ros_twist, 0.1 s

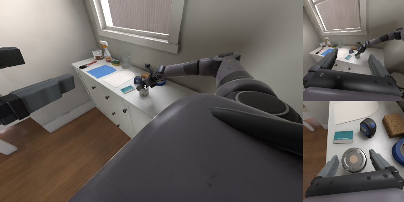R 547 -498 874, 70 0 -71, 0 -100 0, 94. L 365 -67 1211, 40 -90 -16, -88 -34 -32, 94. Camera 111 -64 1290, 47 -57 -68, -77 -64 0

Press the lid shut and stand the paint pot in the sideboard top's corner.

right_twist: {linear: {x: 0.002, y: 0.001, z: -0.075}, angular: {x: 0.00, y: 0.00, z: 0.00}}
right_gripper: {position: 0.094}
left_twist: {linear: {x: 0.000, y: 0.000, z: 0.000}, angular: {x: 0.00, y: 0.00, z: 0.00}}
left_gripper: {position: 0.094}
